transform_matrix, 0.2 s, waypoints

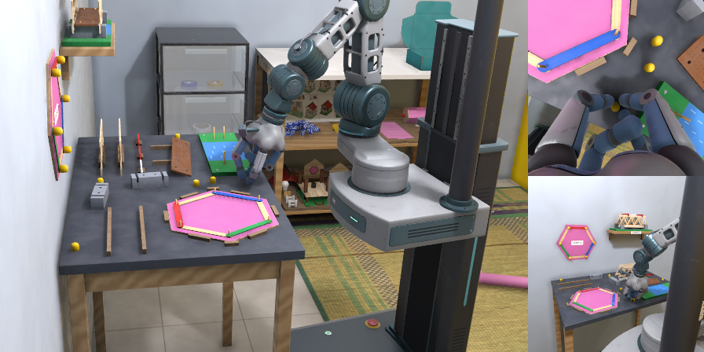R 352 -150 802, 27 -13 -95, -33 -94 4, 19, tips 0 -18 158, 20 0 158, 0 20 158, 24 0 98. Camera 903 1321 1442, -34 -86 -38, -93 35 4
matrix: 0.904 -0.334 0.266 0.352 -0.309 -0.942 -0.133 -0.150 0.295 0.039 -0.955 0.802; gripper: 0.019; thumb: 0.000 -0.018 0.158; index: 0.020 0.000 0.158; middle: 0.000 0.020 0.158; ring: 0.024 0.000 0.098

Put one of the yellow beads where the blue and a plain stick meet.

matrix: 0.904 -0.333 0.266 0.352 -0.308 -0.942 -0.133 -0.150 0.295 0.038 -0.955 0.801; index: 0.020 0.000 0.157; middle: 0.000 0.021 0.158; ring: 0.023 0.000 0.098
